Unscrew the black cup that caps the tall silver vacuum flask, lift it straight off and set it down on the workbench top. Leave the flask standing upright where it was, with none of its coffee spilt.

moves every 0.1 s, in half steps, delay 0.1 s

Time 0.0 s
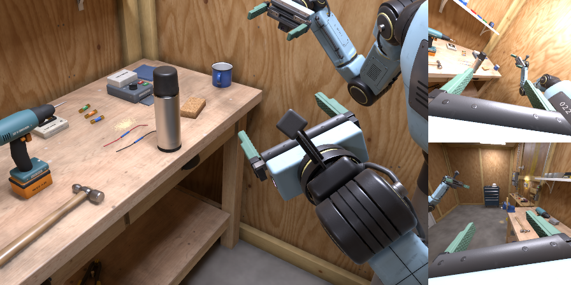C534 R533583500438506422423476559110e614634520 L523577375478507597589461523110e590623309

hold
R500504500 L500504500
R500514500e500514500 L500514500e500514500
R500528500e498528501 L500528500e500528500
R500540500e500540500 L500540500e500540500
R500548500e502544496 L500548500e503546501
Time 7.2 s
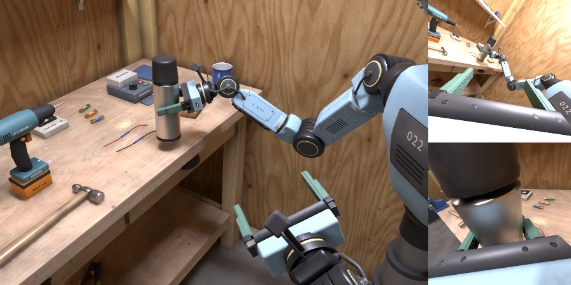C534 R456649517404521484484500599072e574672506 L523612375478507597589461523110e590658309

R502494499
hold
R502494496
R502492496
hold
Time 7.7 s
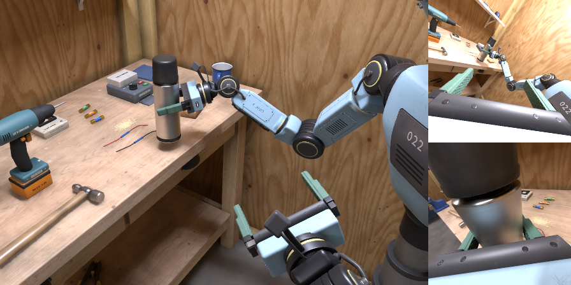C534 R456649517404521484484500599072e574672506 L523612375478507597589461523110e590658309

hold
hold
R507496493 L504496507496500498500
R517496482 L508490516490500495500
R532496465500498500500 L516484528481498489500
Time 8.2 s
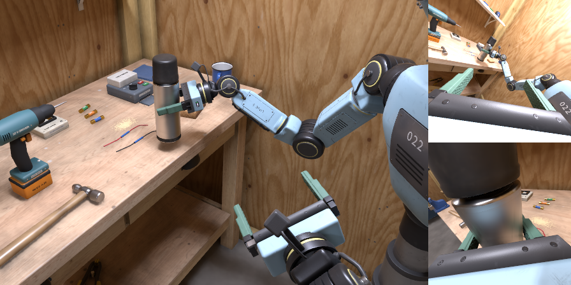C534 R457649515404521484484500599072e575672505 L524611377478509597589460524110e588656308

R544496447500496500500 L522480541472498483500
R558504428500486500500 L526480550464498478500
R567514413500476500500 L527482556459496477500
R571524411500472500500 L526490557456494476500
R571530411500472500500 L526498557457492475500
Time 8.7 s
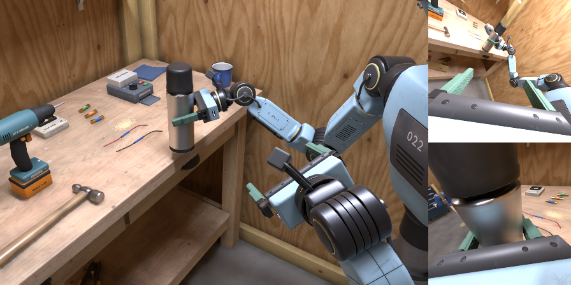C534 R472651498406521472472500596072e589678502 L530607389480542588580455539110e574636305

R569538412498474501500 L522506555459490477500
R567544413498474501500e568514479 L519514555457490478500
R566548414500474500500 L516524557457490478500
R567550416500474500500 L512532559456488481500
R565552417500476500500 L508542559456488481500
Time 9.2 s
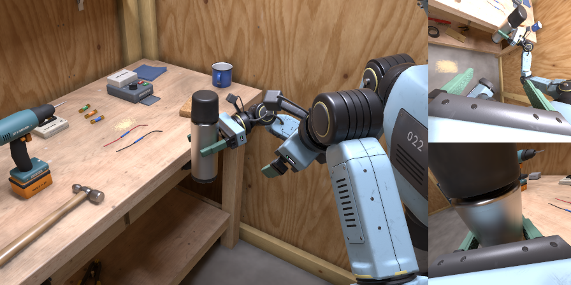C534 R489663475415521451450500587072e607681497 L535611405486577562566460564110e558616318

R565552417499476498500 L504550562456488481500
R565552417499476498500 L497560564456486484500e465442590
R566552418500474500500 L492568565457486485500e473444594
R568550417500474500500 L488572563461486487500e481448596
R568548417500474500500 L483574559463488488500e488464599
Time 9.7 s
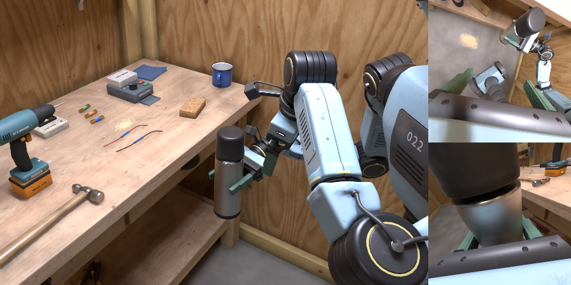C534 R507678452428521433432500573072e621681494 L534627422495597523551482584110e549601343

R565542417500472500500 L484564549471490493500e494478590
R564536420499472498500 L487552539478492495500e499484572
R558526428499476498500 L489536527486496497500e502486551
R548514442500480500500 L494520516492498498500e503494529
R531508460500486500500 L499510506
